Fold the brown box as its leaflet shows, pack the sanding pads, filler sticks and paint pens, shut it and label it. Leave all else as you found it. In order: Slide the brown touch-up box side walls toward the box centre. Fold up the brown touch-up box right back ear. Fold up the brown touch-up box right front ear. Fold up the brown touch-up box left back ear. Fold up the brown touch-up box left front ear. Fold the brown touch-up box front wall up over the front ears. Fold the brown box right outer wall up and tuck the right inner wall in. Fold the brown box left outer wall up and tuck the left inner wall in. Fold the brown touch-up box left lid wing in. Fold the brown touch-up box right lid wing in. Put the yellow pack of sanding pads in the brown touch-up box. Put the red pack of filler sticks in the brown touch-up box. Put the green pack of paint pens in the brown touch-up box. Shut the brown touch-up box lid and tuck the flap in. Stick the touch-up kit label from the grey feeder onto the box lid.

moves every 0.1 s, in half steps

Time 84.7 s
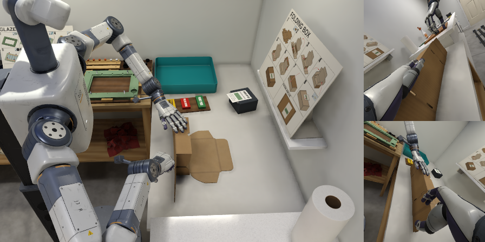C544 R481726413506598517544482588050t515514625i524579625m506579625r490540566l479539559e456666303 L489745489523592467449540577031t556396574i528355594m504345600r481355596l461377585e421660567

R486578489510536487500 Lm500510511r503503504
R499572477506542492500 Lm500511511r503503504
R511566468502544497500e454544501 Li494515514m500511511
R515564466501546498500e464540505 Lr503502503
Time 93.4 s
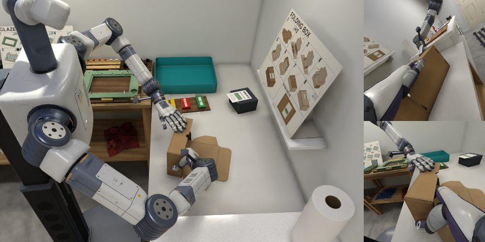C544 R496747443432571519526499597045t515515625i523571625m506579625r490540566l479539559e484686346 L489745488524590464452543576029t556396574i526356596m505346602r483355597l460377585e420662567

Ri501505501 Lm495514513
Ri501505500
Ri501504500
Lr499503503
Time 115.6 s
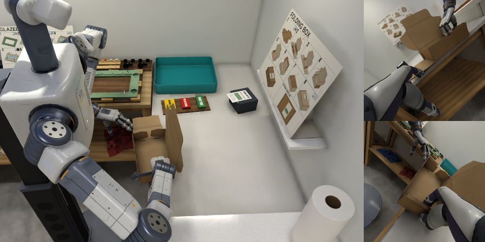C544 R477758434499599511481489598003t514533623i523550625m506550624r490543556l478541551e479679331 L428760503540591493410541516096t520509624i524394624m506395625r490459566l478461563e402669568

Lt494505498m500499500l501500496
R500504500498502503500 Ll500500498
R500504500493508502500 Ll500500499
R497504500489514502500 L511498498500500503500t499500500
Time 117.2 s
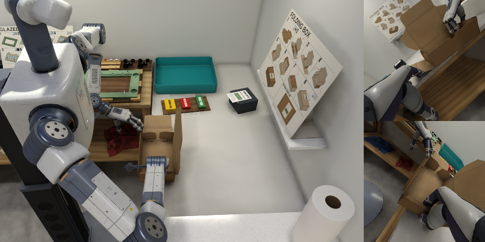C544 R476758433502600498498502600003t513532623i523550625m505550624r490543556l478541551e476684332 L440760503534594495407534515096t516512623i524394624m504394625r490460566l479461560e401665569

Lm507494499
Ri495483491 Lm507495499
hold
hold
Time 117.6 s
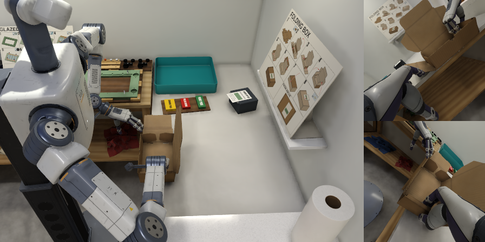C544 R476758433502600498499502600003t513532623i523550625m505550624r490543556l478541551e476684332 L440759503534594495407534515096t516512623i524394624m508392625r490460566l479461560e401665569

hold
Lm502497499
hold
Lm501497499
Lm501498500
Lm500498500
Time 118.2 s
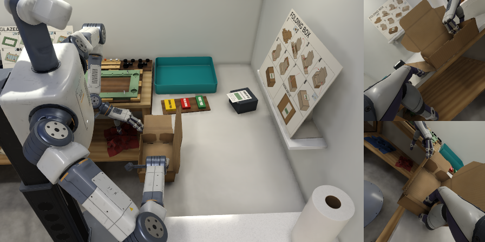C544 R476758433502600498498502600003t513532623i523550625m505550624r490543556l478541551e476684332 L440759502534594494407534516096t516512623i524394624m508392625r490460566l479461560e401665569

hold
R497504500
Lm501499500
Lm501499500
hold
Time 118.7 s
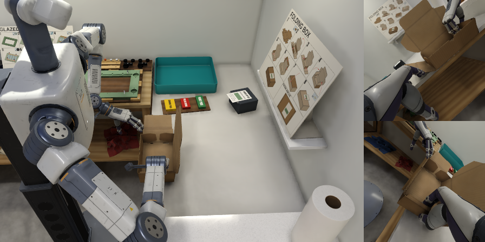C544 R476758433502600498498502600003t513532623i523550625m505550624r490543556l478541551e476685332 L440759502534594494407535516096t516512623i524394624m507393626r490460566l479461560e401665569

Lm501499499
hold
hold
Lm501498500
hold
hold
Lm501498500
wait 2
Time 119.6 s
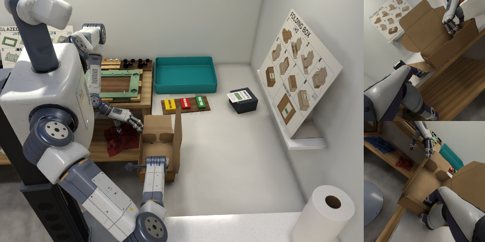C544 R476758433502600498498502600003t513532623i523550625m505550624r490543556l478541551e476685332 L440759502534594494408535516096t516512623i524394624m506393626r490460566l479461560e401665569

Ri495482491m500486493
hold
hold
Lm501498499
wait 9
Lm502497499
hold
Lm502497500
hold
hold
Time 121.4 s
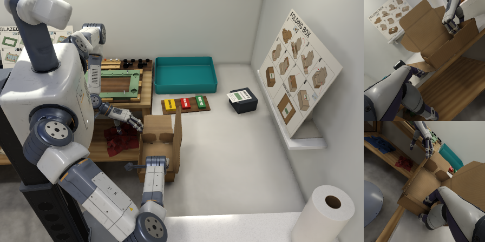C544 R476758433502600498499502600003t514532623i524550625m506550624r490543556l478541551e476685332 L440759502534594494408535516096t516512623i524394624m506394625r490460566l479461560e401665569

hold
hold
hold
Lm502498499
hold
hold
hold
hold
Rt504540479
hold
Lm502497500
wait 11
Lm502497499
hold
hold
hold
hold
hold
Rt505540479i494482490m499487493 Lm501497499
hold
hold
hold
Lm502498500
hold
hold
hold
Lm502499500
hold
hold
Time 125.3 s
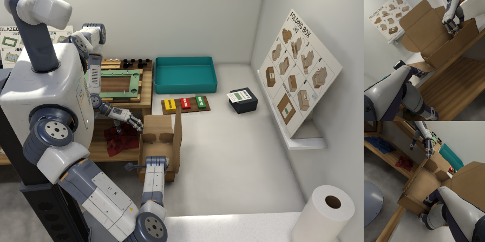C544 R476758433502600498498502600003t514532623i523550625m505550624r490543556l478541551e476685332 L440759502534594494408535516096t516512623i524394624m506394625r490460566l479461560e401665569

hold
hold
hold
Lm502498499
hold
hold
hold
Lm502497500
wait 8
Lm502498499
hold
hold
hold
hold
hold
Lm502498500
hold
hold
hold
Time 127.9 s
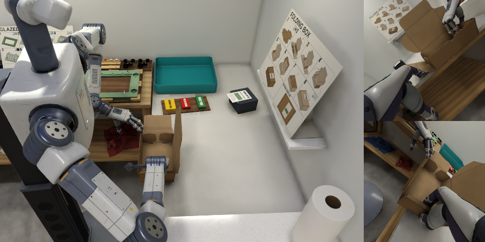C544 R476758433502600498498502600003t514532623i523550625m505550624r490543556l478541551e476685332 L440759502534594494408535516096t516512623i524394624m506394626r490460566l479461560e401665569

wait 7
Lm501498500
hold
hold
hold
hold
Lm502498499
hold
Ri495481490m500488494
hold
hold
hold
hold
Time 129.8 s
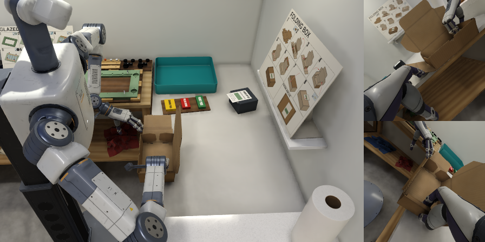C544 R476758433502600498498502600003t514532623i523550625m507550624r490543556l478541551e476685332 L440759502534594494408535516096t516512623i524394624m506394625r490460566l479461560e401665569

hold
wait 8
L485500507
L473498513
L480488507e475480507
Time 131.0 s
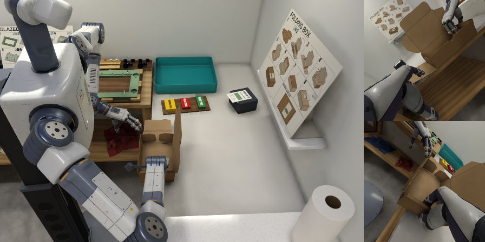C544 R476758433502600498498502600003t514533623i523550625m507551624r490543556l478541551e476685332 L437759504534594494408535516096t516512623i524394624m508392625r490460566l479461560e400664569

L494478501m499501500
L502480497
hold
Lm499501501
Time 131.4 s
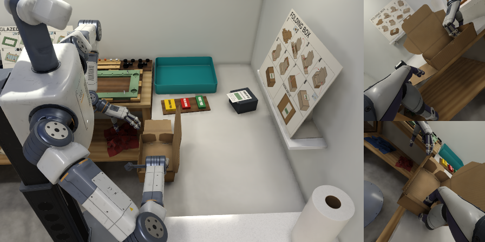C544 R476758433502600498498502600003t514533623i523550625m507551624r490543556l478541551e476685332 L437756503534594494408535516096t516512623i524394624m506393625r490460566l479461560e397661569

hold
hold
hold
hold
hold
hold
hold
Rt504540478i495482490m498487493
hold
Ri495482491
Ri494484492
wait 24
Rt505539478i494483491m498486493
hold
hold
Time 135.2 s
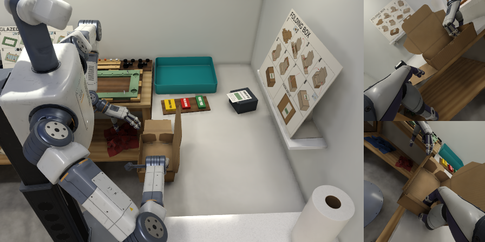C544 R476758433502600498498502600003t515533623i524551625m507551625r490543556l478541551e476685332 L437756503534594494408535516096t516512623i524394624m506394626r490460566l479461560e397661569

hold
Rt505539479i494482491
hold
hold
Ri493483492m497485492
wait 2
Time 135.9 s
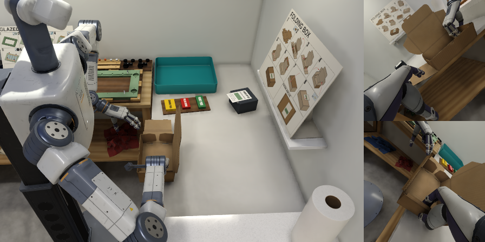C544 R476758433502600498498502600003t515533623i524551626m507551625r490543556l478541551e476685332 L437756503534594494408535516096t516512623i524394624m506394626r490460566l479461560e397661569

Ri494481491
hold
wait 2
L506502499
L534512498
